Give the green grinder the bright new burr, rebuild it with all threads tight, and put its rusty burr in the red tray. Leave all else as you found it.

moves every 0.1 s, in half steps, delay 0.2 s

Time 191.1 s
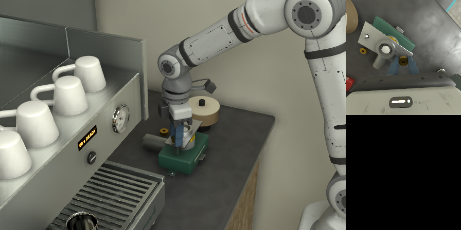C533 R501696518500600500517500402024e565587473

R502500498500528500500
hold
hold
R502500498500494500510
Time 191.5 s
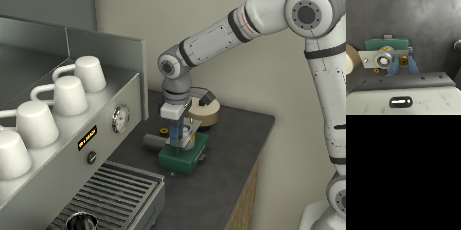C533 R501696517500600500464500407024e565587473

R502500498500482500500
R502500498500444500500
R502500500500404500500
R500498500500384500500
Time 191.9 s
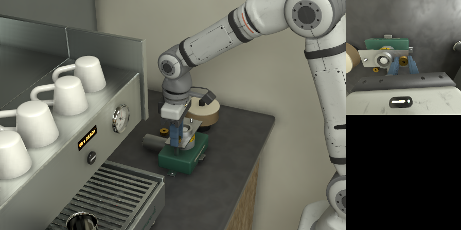C533 R501696517500600500469500405025e565587473

R500500500500382500500
R500500500500382500500
R500500500500382500500
R500500500500380500500
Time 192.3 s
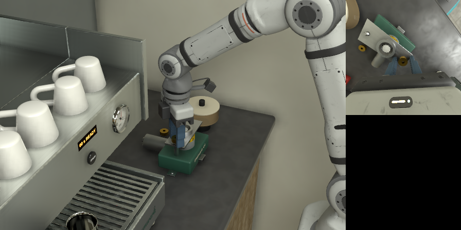C533 R501696517500600500554500416034e565587473

R500500500500380500500
R500498500500382500500
R500498500500382498500
R500500500500382498500
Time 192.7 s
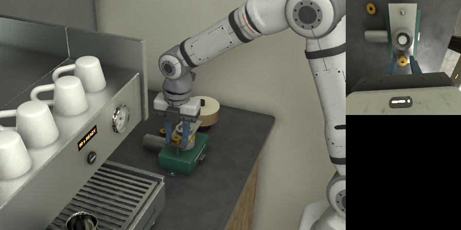C533 R501696517499600500598501478034e565587473

R500500500498382500500
R500500500498380500500
R500500500500380500500
R500500500500382500500
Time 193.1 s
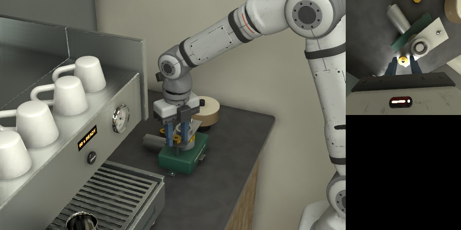C533 R501696517500600500572500569034e565587473

R500500500500382500500
R502500500500382500500
R500500500500380500500
R500498500500380500500
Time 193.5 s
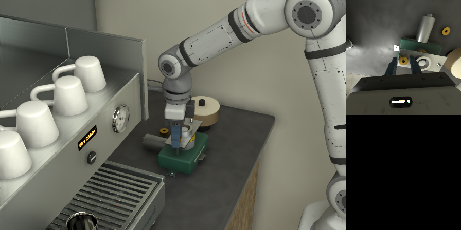C533 R501696517500600500492500600034e565587473

R500500500500382500500
R500500500500382500500
R500500500500382500500
R500500500500382500500
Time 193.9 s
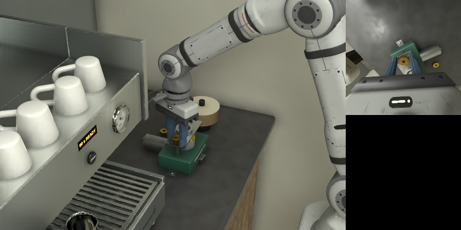C533 R501696517500600500425500566034e565587473

R500500500500380500500
R500498500500380500500
R500498500500388500480
R502500500500424500500
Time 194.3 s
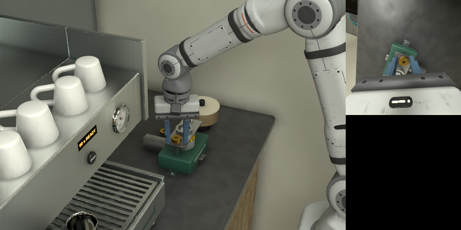C533 R501696517500600500401500484034e565587473

R502500500500472500500
R502500500500538500500
R502500500500592500500
R502500500500618500500
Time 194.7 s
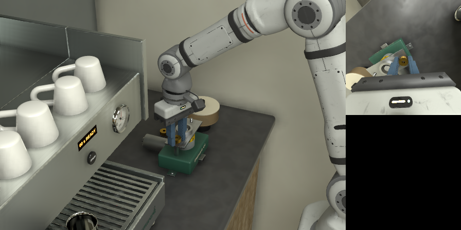C533 R501696517500600500422500437025e565587473

R502500500500624500500
R502500500500624500500
R504500501500624500500
R504500501500624500500
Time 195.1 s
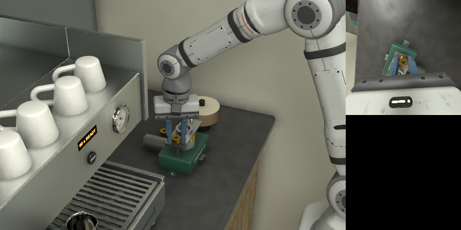C533 R500696517500600500401500516025e565587473

R504500501500624500500
R504500501500624500500
R504500501500624500500
R504500499500624498500
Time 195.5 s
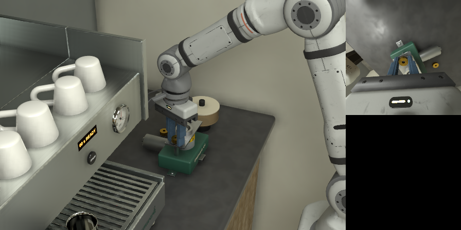C533 R500696517500600500442500581025e565587473

R506500499500624498500
R504500499500622498500
R504500499500622498500
R505500497500624498500
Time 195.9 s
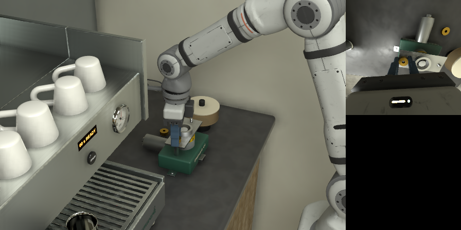C533 R500696518500600500538501593025e565587473

R505500497500624498500
R505500497500624498500
R505500497500624498500
R505500497500624498500
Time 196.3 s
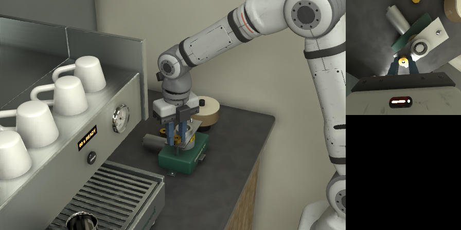C533 R500696518499600500596501529025e565587473

R503500496500624500500
R503500496500624500500
R503500496500622500500
R503500496500622500500
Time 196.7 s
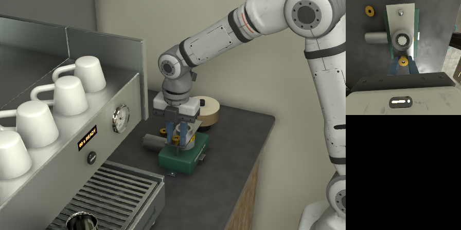C533 R501696518500600500582500443025e565587473

R502500498500624500500
R502500498500624500500
R502500498500616500500
R502500498500574500500
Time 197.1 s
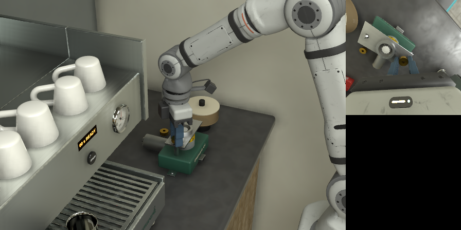C533 R501696518500600500518500402025e565587473

R502500498500528500500
hold
hold
R502500500500496500510
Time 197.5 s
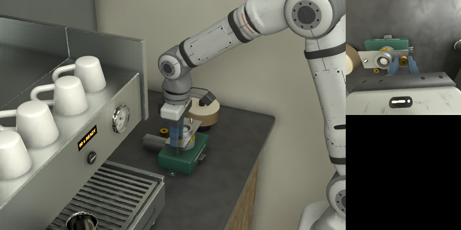C533 R501696517500600500464500407025e565587473

R502500500500482500500
R502500500500446500500
R502500500500408500500
R500498500500390500500
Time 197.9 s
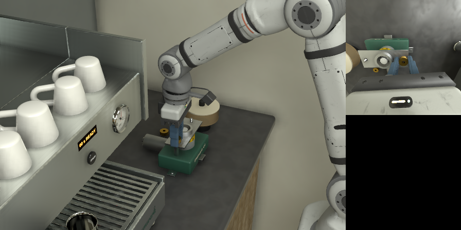C533 R501696517500600500474500403030e565587473

R500500500500386500500
R500500500500386500500
R500500500500386500500
R500500500500388500500
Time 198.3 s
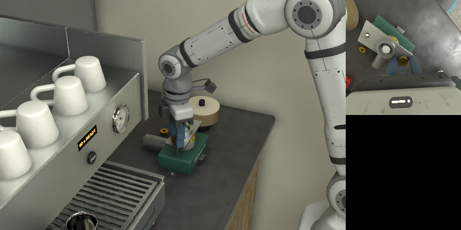C533 R501696518500600500542500409035e565587473

R500500498500388500500
R500500500500386498500
R500498500500386498500
R500500500498386500500
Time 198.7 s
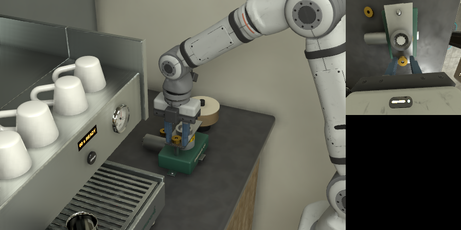C533 R501696517500600500598501481035e565587473

R500500500498386500500
R500500500500386500500
R500498500500394500480
R500498500500428500500
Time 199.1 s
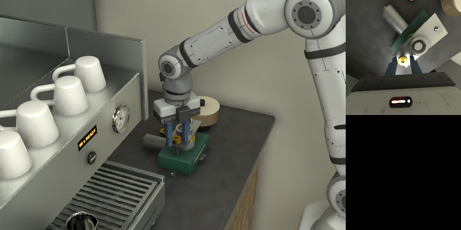C533 R501696517500600500579500561035e565587473

R500500500
R500500500500536500500
R500500500500590500500
R502500500500614500500
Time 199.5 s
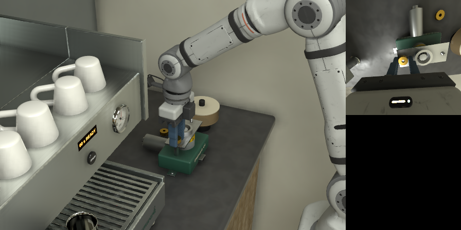C533 R501696517500600500550500587025e565587473

R502500500500618500500
R502500500500618500500
R502500500500618500500
R504500501500618500500
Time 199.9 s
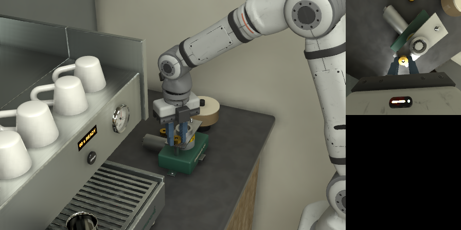C533 R501696517500600500598500522024e565587473

R504500501500618500500
R504500501500618500500
R504500501500618500500
R506500501500618500500
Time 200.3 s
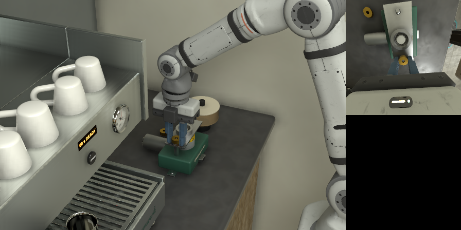C533 R500696517500600500586500448024e565587473

R506500501500618498500
R506500499500618498500
R502500498500610500500
R500500498500570500500
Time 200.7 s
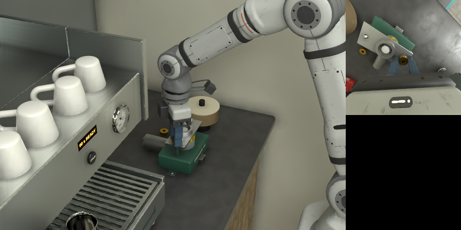C533 R501696518500600500505500400024e565587473

R500500500500528500500
hold
hold
R500500500500506500511
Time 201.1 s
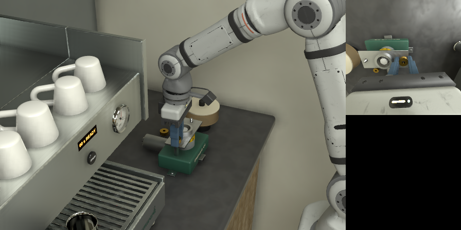C533 R501696517500600500466500406023e565587473

hold
hold
hold
hold
hold
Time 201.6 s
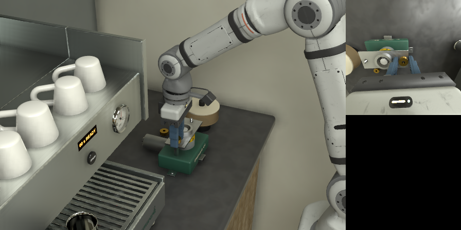C533 R501696517500600500464500407034e565587473

R500488500500496500500
R500468500500490500500
R498452510500466500500
R494450525500430500500
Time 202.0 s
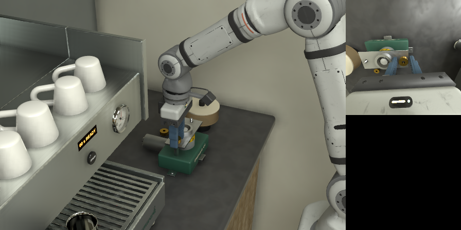C533 R501696517500600500464500407034e565587473

R492466541500406500500
R487488555500398500500
R487504561500396500500
R487514561500396500500
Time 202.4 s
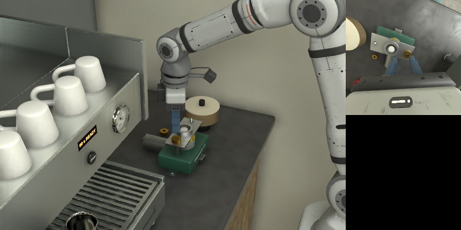C533 R500686524500600500518500402034e566587475

R487520559500396500500
R487522559500396500500
R487526557500396500500
R489530555500396500500
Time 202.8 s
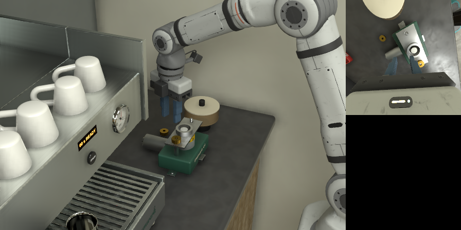C533 R497689535500600500575500434034e561591481

R490532553500396500500
R488536553500396500500
R489542547500396500500
R492548541500396500500
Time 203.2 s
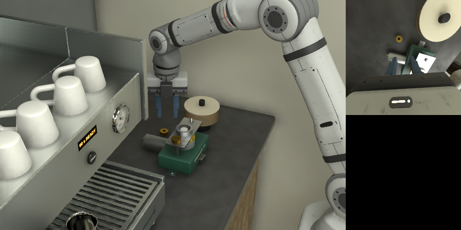C533 R494695547500600500600500505034e555597490

R493548529500398500500
R495546517500404500500
R499534508502430502500
R502516502502466502500
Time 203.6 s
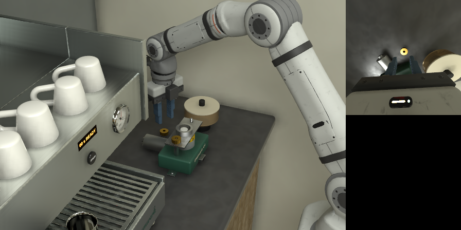C533 R492705556501600499568500573034e550604498

R502502500
hold
hold
hold
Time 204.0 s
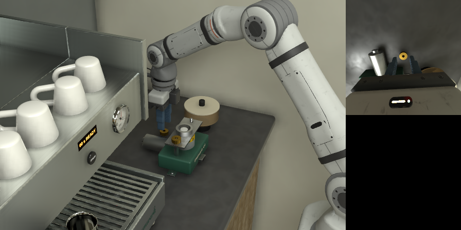C533 R492709557500600500541500591034e549605499

R500518500
R500538500
R500542500
R500530500500500500480
R500516500
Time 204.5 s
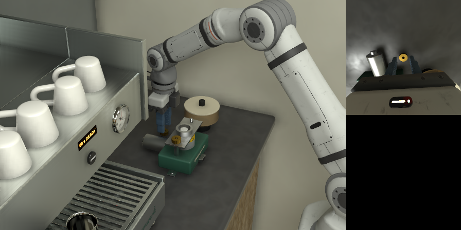C533 R492715557500600500542500591034e547608501

R500508500
hold
hold
hold
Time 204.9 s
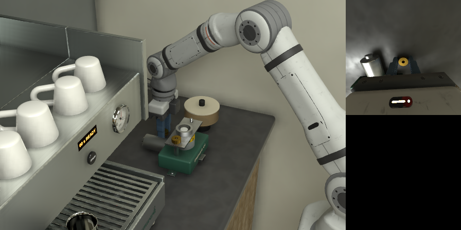C533 R492718557500600500541500591024e547609501

hold
hold
R500476500500454500500
R502452498500406500500
R507434495500388500500
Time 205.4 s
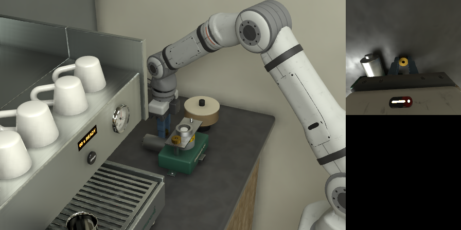C533 R492716557500600500530500596023e547608501

R511430492500388498500
R521434485500386498500
R530440476498386500500
R539448470498386500500
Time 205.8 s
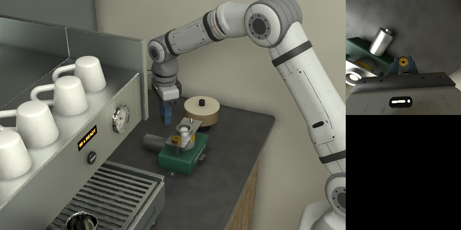C533 R494704556500600500458500591023e551603498

R546458465500386500500
R551470461500388500500
R553478460500388500500
R546492465498386498500
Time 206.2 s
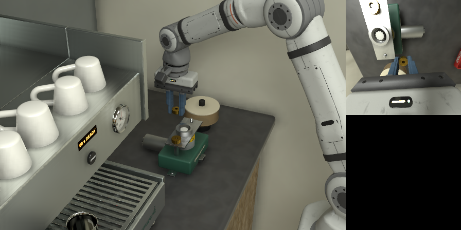C533 R504693548500600500402500519023e561593488

R537502471498394498500
R521504485500432500500
hold
R500500498
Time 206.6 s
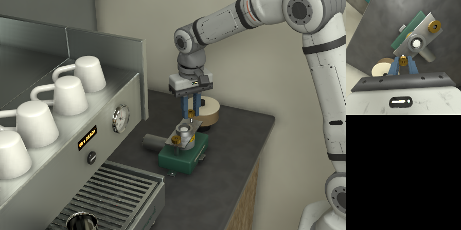C533 R511692542500600500411500454023e567589483

hold
hold
hold
R500502502
R500506502
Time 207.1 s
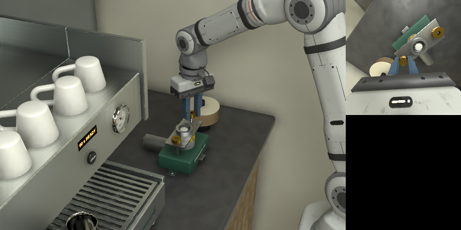C533 R512693542500600500413500450023e567589482

R500512500
R500516500500508500500
R500512500500548500500
R500506502500594500500
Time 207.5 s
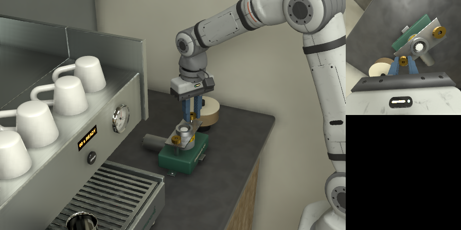C533 R512695542500600500412500452023e566590483

R502502500500616500500
R502502502500620500500
R502502502500622500500
R502502502500622500500
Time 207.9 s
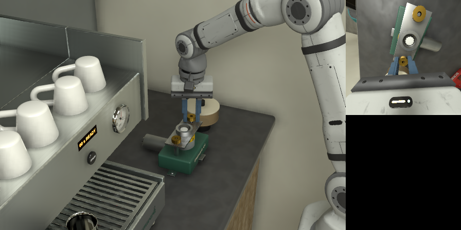C533 R511695542500600500404500526023e566590484

R504502501500622500500
R504502501500622500500
R504502501500622500500
R504502501500622498500
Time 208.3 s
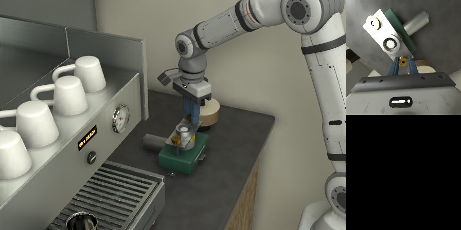C533 R511695542500600500461500592023e566590484

R504502499500622498500
R504502499500622500500
R504502499500620500500
R504502499500620498500
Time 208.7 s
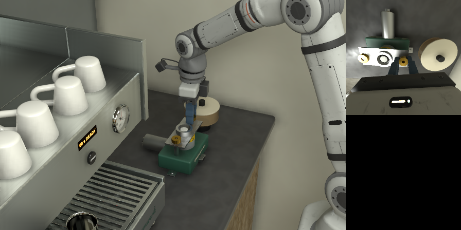C533 R511695542499600500548500588023e566590484

R505502497500622498500
R505502497500622500500
R505502497500622500500
R503502496500622500500
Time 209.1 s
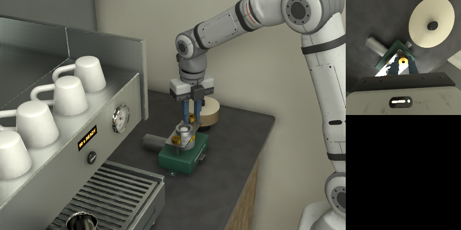C533 R511695542499600500598501518023e566590484

R503502496500622500500
R503502496500620500500
R503502496500620500500
R501502496500622500500
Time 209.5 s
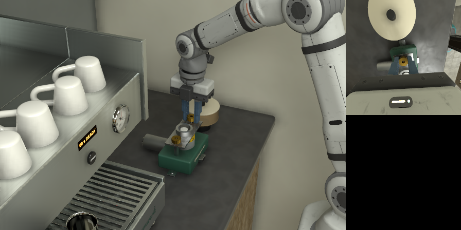C533 R511696542500600500575501434023e566590484

R501502496500622500500
R500502498500622500500
R500502498500622500500
R500502498500614500500
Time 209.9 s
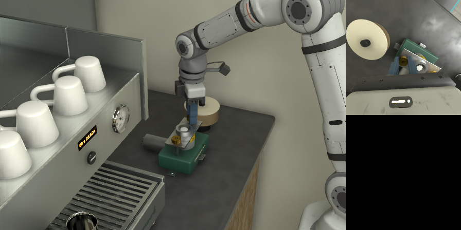C533 R512696542500600500495500400023e566590484

R500502498500570500500
R500502500500526500500
hold
hold
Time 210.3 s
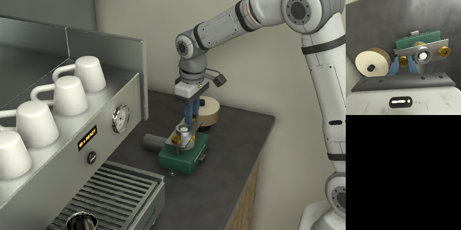C533 R512696542500600500444500417023e566590484

R500500500500494500511
R502498500500480500500
R502498500500442500500
R500498500500404500500
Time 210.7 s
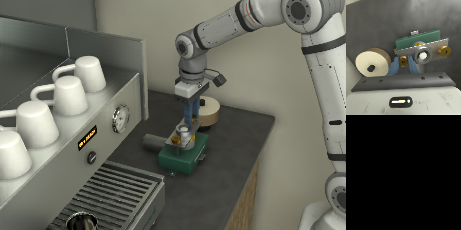C533 R512696542500600500447500415029e566590484

R500500500500384500500
R500500500500382500500
R500500500500382500500
R500500500500380500500
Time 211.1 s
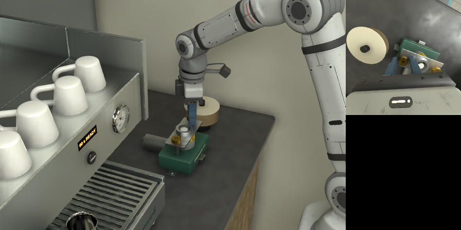C533 R512696542500600500514500401034e566590484

R500500500498380500500
R500500500498382500500
R500500500500382500500
R500500500500382500500
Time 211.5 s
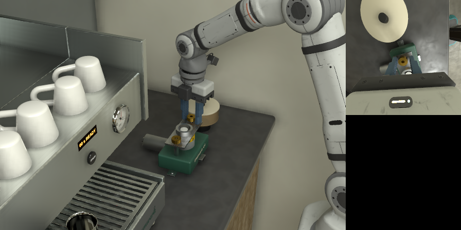C533 R512696542500600500591500458034e566590484

R500498498500382500500
R500500500500380500500
R500500500500380500500
R500500500500382500500
